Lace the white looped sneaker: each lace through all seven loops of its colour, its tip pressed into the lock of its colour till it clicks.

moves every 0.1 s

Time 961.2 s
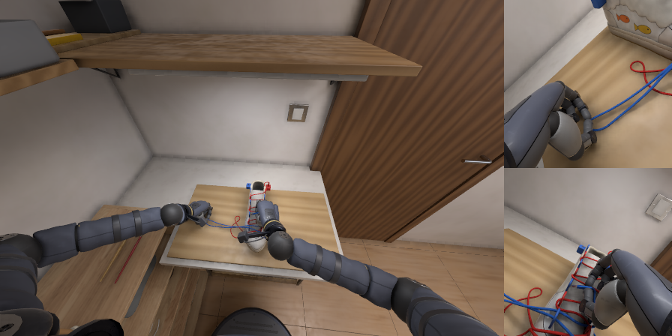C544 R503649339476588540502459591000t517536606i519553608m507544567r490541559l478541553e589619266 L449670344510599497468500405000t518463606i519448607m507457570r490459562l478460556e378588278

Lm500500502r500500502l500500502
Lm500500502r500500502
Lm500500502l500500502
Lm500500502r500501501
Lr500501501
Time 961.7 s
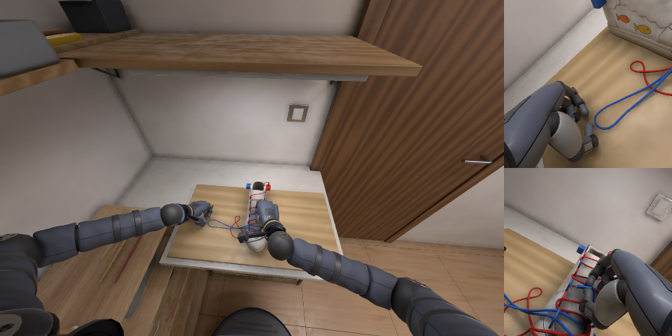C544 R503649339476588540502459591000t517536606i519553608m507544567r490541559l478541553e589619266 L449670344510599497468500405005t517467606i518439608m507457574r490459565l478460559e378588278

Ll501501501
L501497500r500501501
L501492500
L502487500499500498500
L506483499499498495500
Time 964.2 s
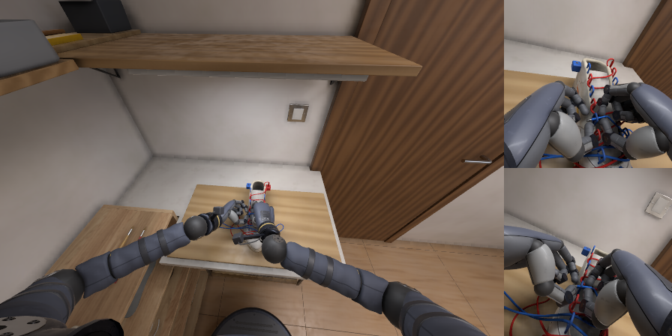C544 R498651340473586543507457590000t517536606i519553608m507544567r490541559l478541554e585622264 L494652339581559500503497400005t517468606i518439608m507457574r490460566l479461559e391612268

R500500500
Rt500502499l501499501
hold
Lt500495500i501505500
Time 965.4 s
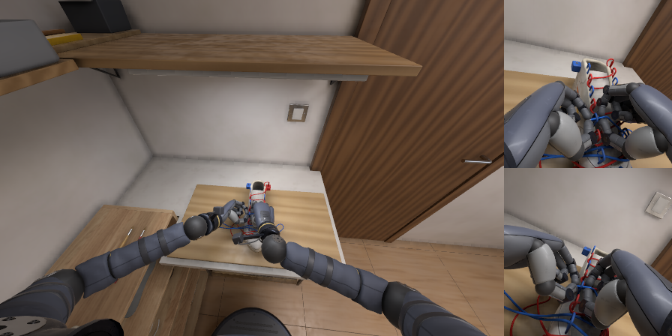C544 R498651340473586543507457590000t517536606i519553608m507544567r490541560l479540555e585622264 L494652339581559500503497400000t517463606i519447608m507457573r490460565l479461559e391612268

Lm500500497r500500497l501500497
Lt500497499i500502499m500500497r500499498
Lr500499498l500499498
hold
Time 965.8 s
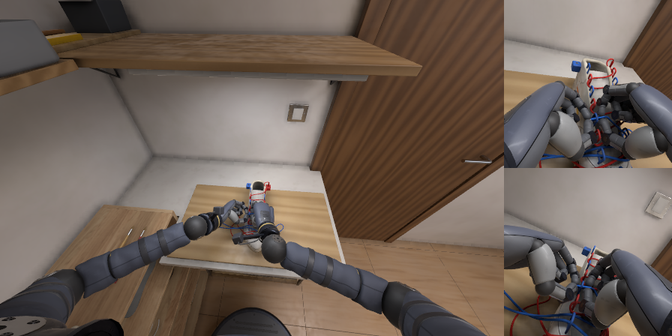C544 R498651340473586543507457590000t517536606i519553608m507544567r490541560l479540555e585622264 L494652339581559500503497400000t517463606i519448608m507456569r490459562l479461556e391612268

Rm500499501r500500501
Rt500500499i500502500m500499503r500500502l500500502
Rt500497500i499506500m500499504r500499505l500500503
Rt500496501i499508500m499499504r500499505
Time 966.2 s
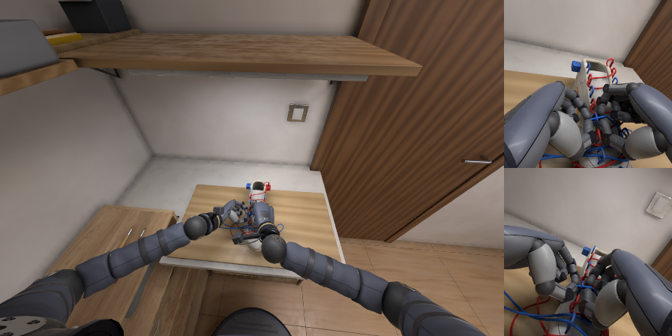C544 R498651340473586543507457590000t517535606i518557608m507543571r490541564l478540557e584622264 L494652339581559500503497400000t517463606i519447608m507456569r490459561l478460555e391612268

Rt500497501m499499503r500499503
Rm500500502r500500502l500500501
Rm500501502
R500498499
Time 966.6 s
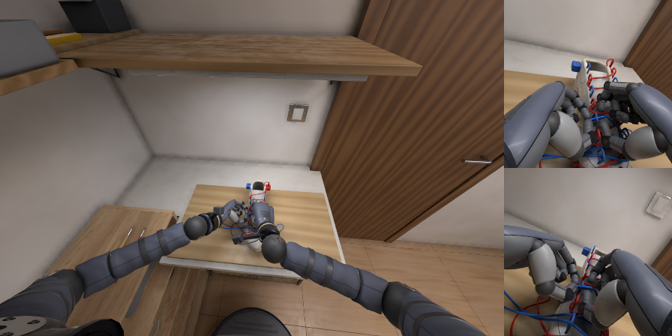C544 R498650340473586543507457590005t517533607i518562608m506543573r490540566l478540558e585622264 L494652339581559500503497400000t517463606i519447608m507456569r490459561l478460555e391612268

R501495499l501500501 L498501500
R501492499 L495502500
R502490498l501499501 L492503500
R503488497 L489503501
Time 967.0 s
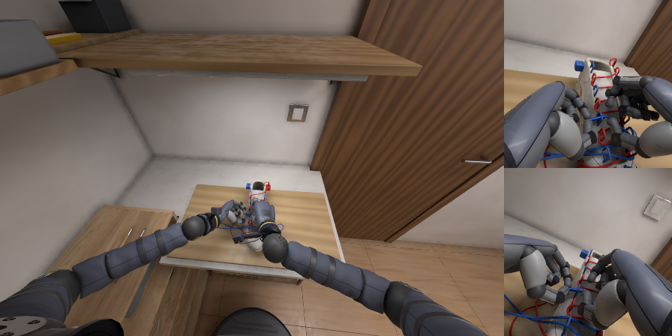C544 R499647339472586543507457590005t517532607i518562608m506543574r490540567l479539559e585622265 L492653339581559500503497400000t517463606i519447608m507456569r490459561l478460555e390611267

R506487498e508495503 L485502501
R510487499e510494503 L479500503502499502500
R512488499e512494500 L474496505505499505500
R514488498e513494498 L468491507508498508500
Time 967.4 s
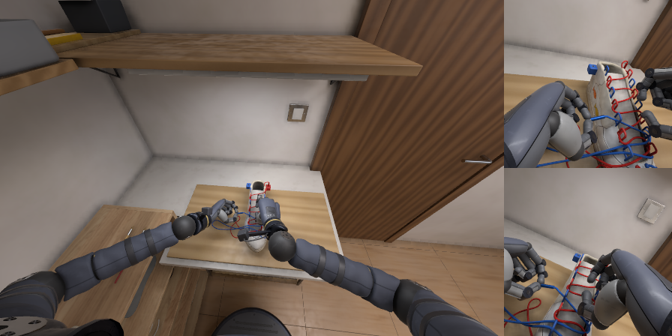C544 R503642338472586543507457590005t517532607i518562608m506543574r490540567l479539560e589620265 L482652341578563504504502400000t517463606i519447608m507456569r490459561l478460555e385607265

R514489498e514493498 L462487509511497511500
R513490498e513493499 L460486509513497512500
R511492499 L459485510513497513500t501497499m500500499r500500499l501500499
R507495499 L459485511513497513500i501503499
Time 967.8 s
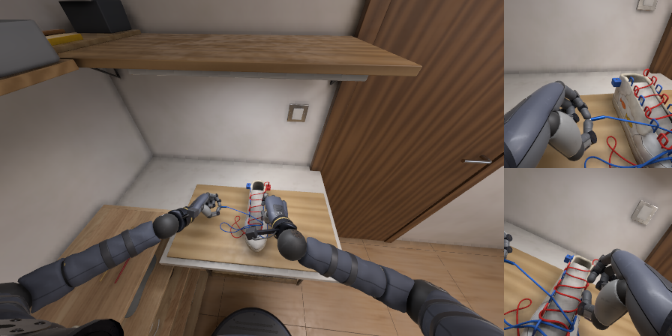C544 R508638338473586543507457590005t517532607i518562608m506543574r490540567l479539560e595617265 L464646346565573520506521402000t517463606i519447608m507456568r490459561l479460555e378601259

R504497500 L459485511513498513500m500500498
L459486510513498513500r500499499e487485485
L459485510513497513500t500498499l500500499e489487485
L459486510513497512500t500497498e491490484
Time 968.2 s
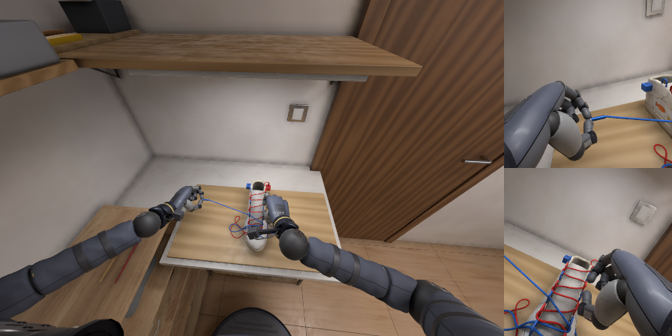C544 R509637338473586543507457590005t517532607i518562608m506543574r490540567l479539560e596616264 L446640351549579537503541409000t518463606i520448608m507456567r490458560l479460554e372595253

L459487511511497511500e492490485
L458488511508498508500e491487488
L458489511505499504500e491484491
L459490511t501498499m500500501l500500501
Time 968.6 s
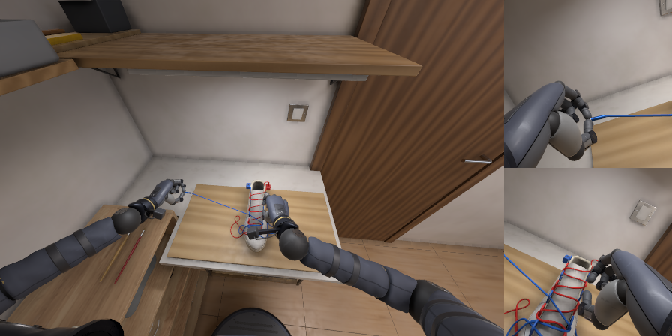C544 R509637338473586543507457590005t517532607i518562608m506543574r490540567l479539560e596617264 L427635356540579546501550413000t518463606i520448608m507456567r490458560l479460554e368589247

L465491510
L475494507
L485497504
L494498502501499501500
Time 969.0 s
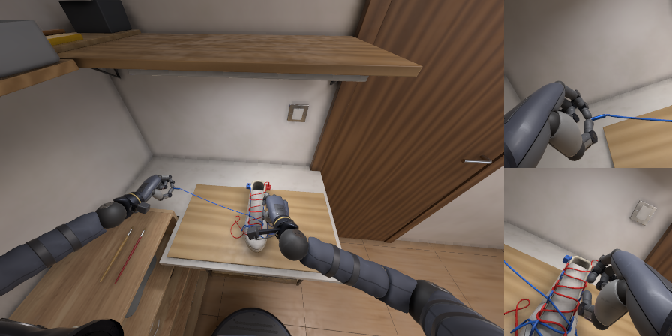C544 R509637338473586543507457590005t517532607i518562608m506543574r490540567l479539560e596617264 L418633358540579546501550413000t518463606i520448608m507456568r490458560l478460555e366583247

hold
L500500500500500500500
L500500500
hold
hold
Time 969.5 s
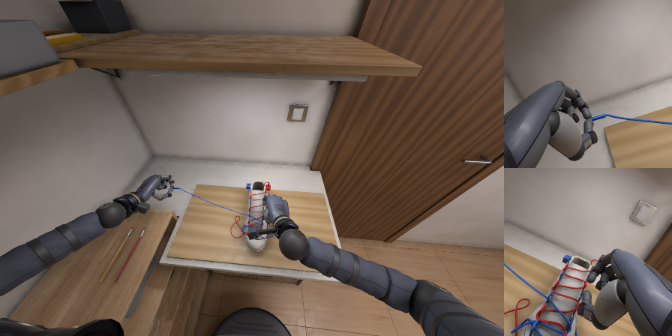C544 R509637338473586543507457590005t517532607i518562608m506543574r490540567l479539560e596617264 L418633359540579547501550414000t518463606i520448608m507456568r490458560l478460555e366584247

hold
L495498501500501501500
L489497503
L480495506500501501500
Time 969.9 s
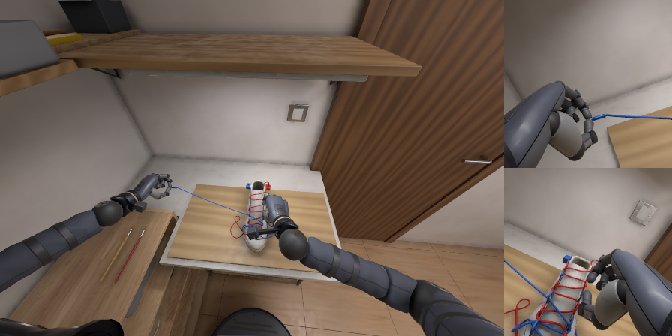C544 R509637338473586543507457590005t517532607i518562608m506543574r490540567l479539560e595617264 L414632359539579546500550414000t518463606i520448608m507456568r490458560l478460555e365582247

L474494507499501502500
L472492508499501502500
L474493508500501501500
L478494506
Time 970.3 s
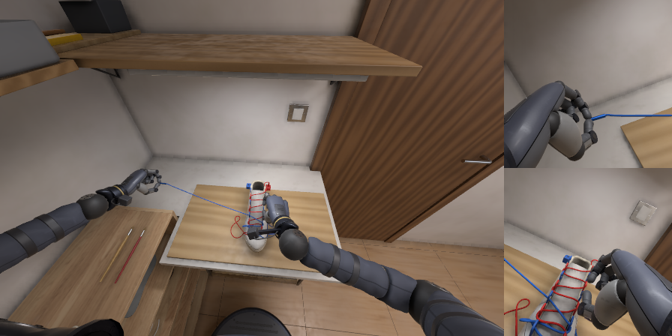C544 R509637338473586543507457590005t517532607i518562608m506543574r490540567l479539560e596617264 L403630363539580545498550413000t518463606i520448608m507456568r490458560l478460555e364576249

L484496504
R501501500499500502500 L496499501
R503502500498500504500 L510503497
R505503501497500506500 L528506492
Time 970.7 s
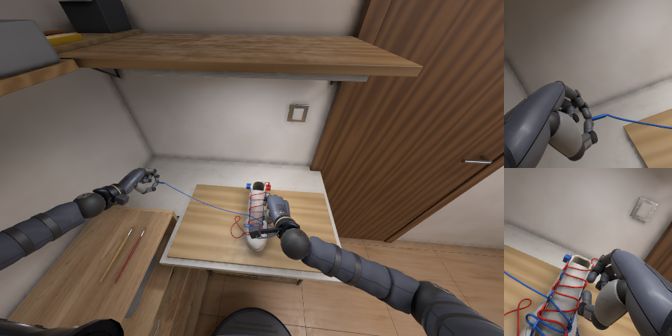C544 R510638338469586542508459591005t517532607i518562608m506543574r490540567l479539560e597616264 L404630362539580545498550413000t518463606i520448608m507456568r490458560l478460555e364576249

R507503501496500508500 L542509489
R508504501494500510500 L549511487
R508504501494499511500 L551512486
R507504502494499511500 L552511486e508520505
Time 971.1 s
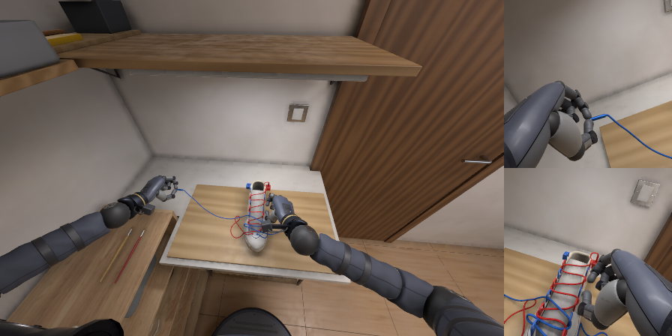C544 R512640338456583535513468594005t517532607i518562608m506543574r490540567l479539560e601615261 L424635357538581545498550413000t518463606i520448608m507456568r490458560l478460555e366583248

R507504502494499511500 L552510486500501501500e509519508
R507504502494499511500 L552509486499502502500t500497499e511520511
R508505502494499510500 L553508486497503503500i500503498
R508505502494499511500 L553506487497503504500t500496498m500499499r500500499l500499499
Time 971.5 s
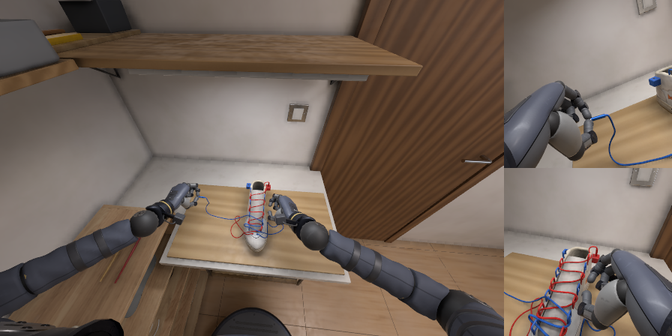C544 R514641339443578527516479596005t517532607i518562608m506543574r490540567l479539560e605612259 L447638351537583542493548412000t518463606i519448608m507456568r490458560l478460555e371592253

R508505502494500511500 L553505487496503505500i500504497m500499498r500500498l500499498
R507505501494500511500 L553504486496504506500i501503498m500500497
R507505501494499510500 L552504487496504506500i501504498m500500497r500499498
R507505501494499511500 L550505488497503504500t501495498l500500499
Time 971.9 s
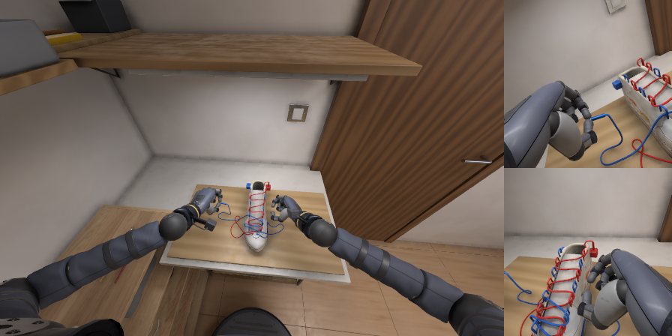C544 R517643339431570519518490598005t517532607i518562608m506543574r490540567l479539560e609609257 L469640345532588536485542410000t518463606i520448608m507456564r490458558l478459553e380603262

R507505502494499511500e509491499 L547505490498503503500r499499498e530525518
R507505501495499510500e509491501 L541504492498502502500t500497499i500502498r499500500e529521516
R507504501495500509500 L536504494t500498499m500500502r500501501l501500501e529520512
R504503501496500507500 L533504496r500501502e528519508
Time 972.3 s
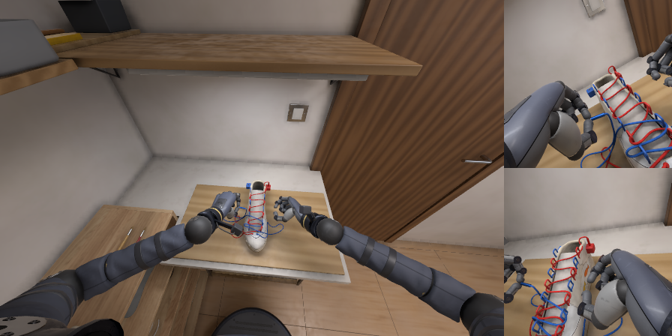C544 R519645340422561514518501598005t517532607i518562608m506543574r490540567l479539560e613606256 L486643342530589533483539410000t518462606i519448608m507456565r490458558l478459552e392613268

R503502501497500505500 L531502497m500500503r500501502l501501502e528517507
L529501498r500500502e527515507
L528501498e526512508
L528500499
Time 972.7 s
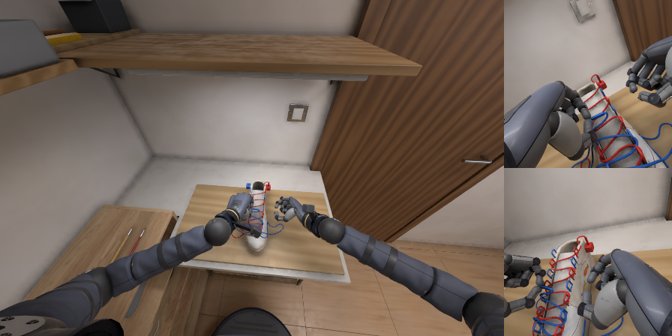C544 R520645340420558513518503598005t517532607i518562608m506543574r490540567l479539560e613605257 L499643341530589533483540410000t518462606i519448607m507456567r490458560l479460554e404619271

L527500499
L527500499
L524500499
L519500499
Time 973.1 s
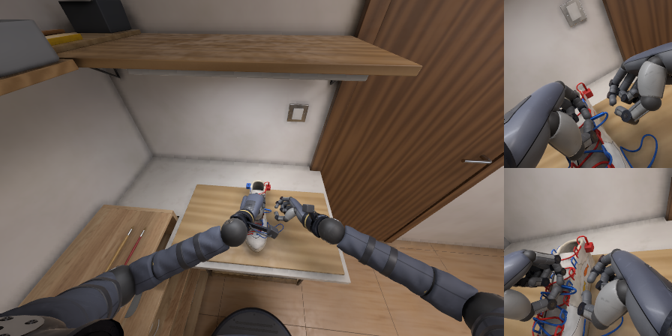C544 R520645340420559513518503598005t517532607i518562608m506543574r490540567l479539560e613605257 L509643341530589533483540410000t518462606i519448607m507456567r490458560l479460554e415623273

L512500500
L506500500
hold
hold
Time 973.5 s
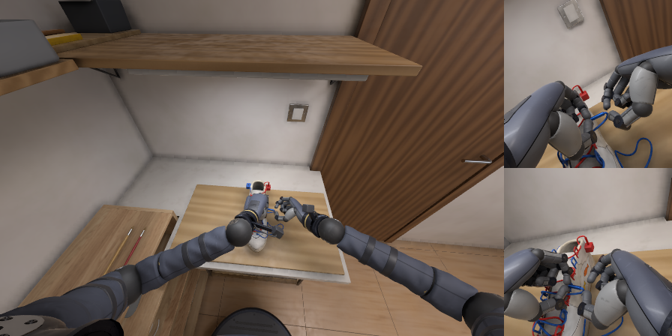C544 R520645340420559513518503598005t517532607i518562608m506543574r490540567l479539560e613605257 L512643341530589533483540410000t518462606i519448607m507456567r490458560l479460554e418624274

R499500500500500497500
R498499499499502494500
R496498499499504491500
R495498499498505488500
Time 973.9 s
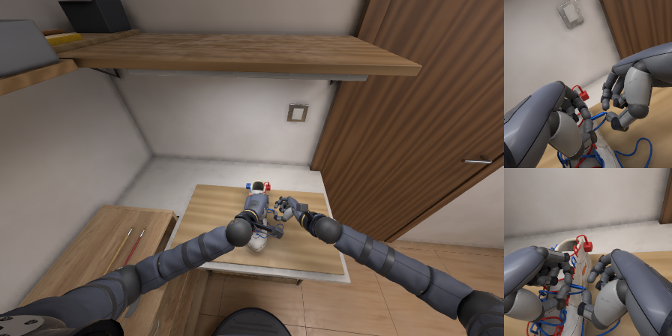C544 R519645340427566515522502598005t517532607i518562608m506543574r490540567l479539560e612606257 L512643341531589533483540410000t518462606i519448607m507456567r490458560l479460554e418624274

R495497499498505487500
R495497499498506486500
R495497499498506486500
R495497499498505487500
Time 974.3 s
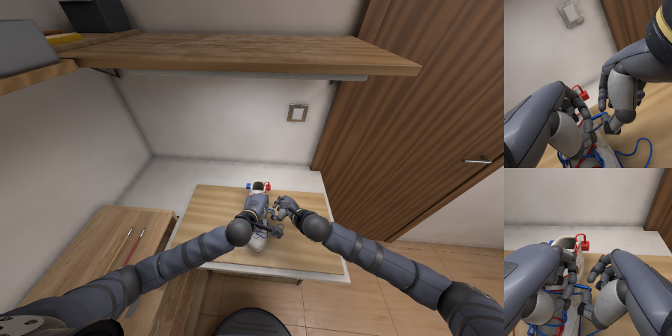C544 R518644339443580518530500595005t517532607i518562608m506543574r490540567l479539560e607609262 L512643341531589533483540410000t518462606i519448607m507456567r490458560l479460554e418624274

R496498500498504489500
R497499500498503492500
R498500499499502496500
hold
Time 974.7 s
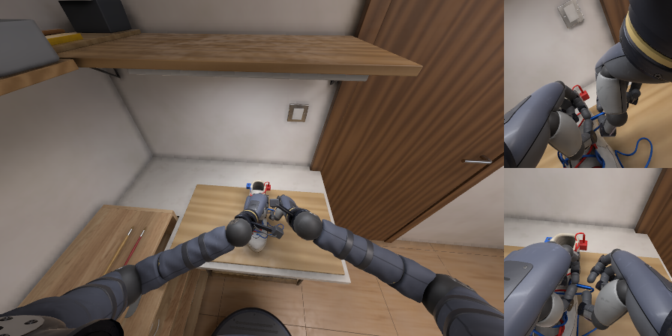C544 R517644339451585519534499594005t517532607i518562608m506543574r490540567l479539560e602611266 L512643341531589533483540410000t518462606i519448607m507456567r490458560l479460554e418624274

hold
hold
Rt500505500i500495500
hold
Ri501495500
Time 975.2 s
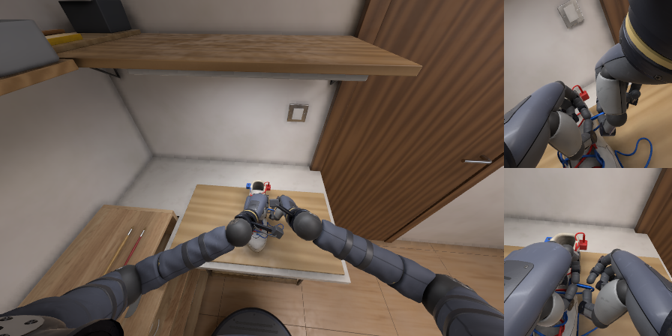C544 R517644339451585519534499594000t517536607i518559608m506543574r490540567l479539560e602611266 L512643341531589533483540410000t518462606i519448607m507456567r490458560l479460554e418624274

Ri501494500
Rt500499500i501494500
Rt500496499i500494499
Rt500499498i500499498r500500499
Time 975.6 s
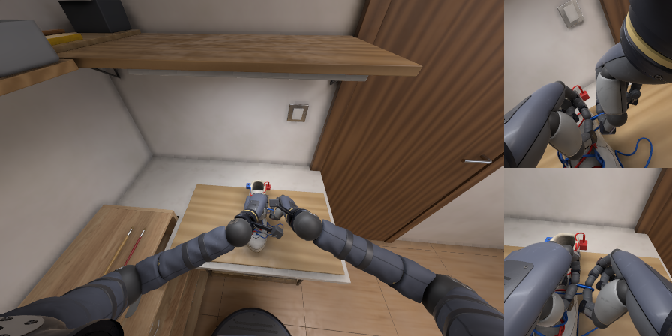C544 R517644339451585519534499594000t517535607i519554609m506543574r490540567l479539560e602611266 L512643341531589533483540410000t518463606i519448607m507456567r490458560l479460554e418624274

Rt500502498i500499498m500500497r500500497l500500498
Lt500497498i500502500m500500501
Rt501504499i501498499m500500497r500500497l501500497
Rm500500497r500500497
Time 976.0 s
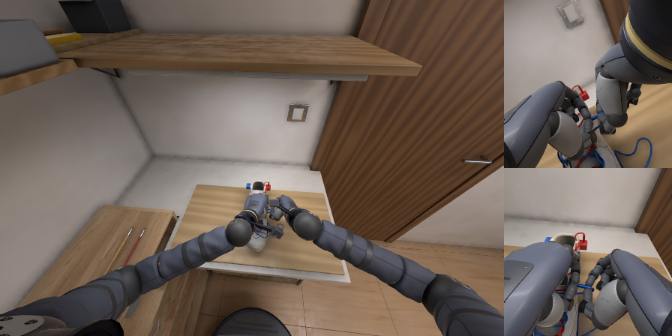C544 R517644339451585519534499594000t517536606i519554607m506544571r490540564l479539558e602611266 L512643341531589533483540410000t518462606i519448608m507456567r490458560l479460554e418624274

Ri500498499m500500497r500500497l501501498
Rm500500497r500500497l500500498
Ri500497499m500500497r500501498l500501498 Lt500499499i500501499
Rr500501498 Lt500501500i500501500
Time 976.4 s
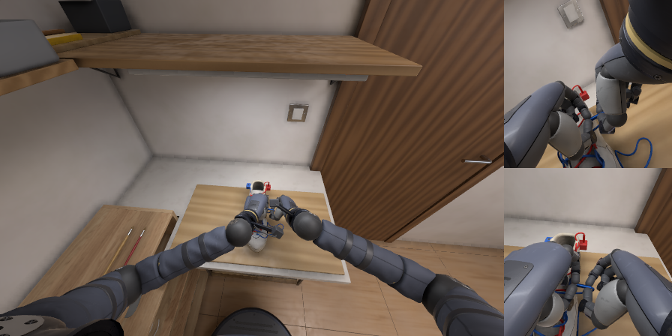C544 R517644339451585519534499594000t518536606i519554608m506544568r490540561l479540555e602611266 L512643341531589533483540410000t517463606i519448608m507456568r490458560l479460554e418624274

Lt500502500i500498500
Lt500503500i500497500
Lt500504500i499495500
Lt500505500i499492500m500500502r500500502l500500502
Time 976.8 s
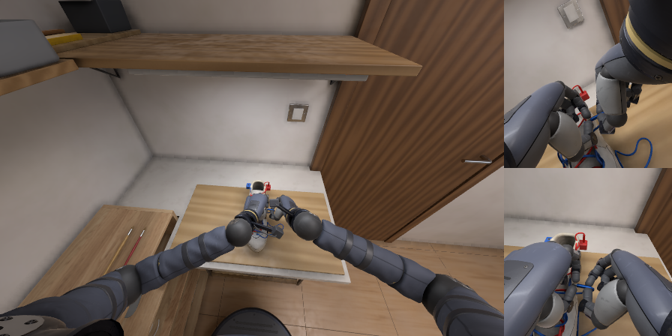C544 R517644339451585519534499594000t518536606i519554608m506544566r490541560l479540554e602611266 L512643341531589533483540410000t517465606i519445608m507456568r490458560l479460554e418624274

Lt500502500r500502503l501501503
Lm499499503r500502504l501502503
Lm499501504r500502503l501501503
Lm500500502r500500502l500500502
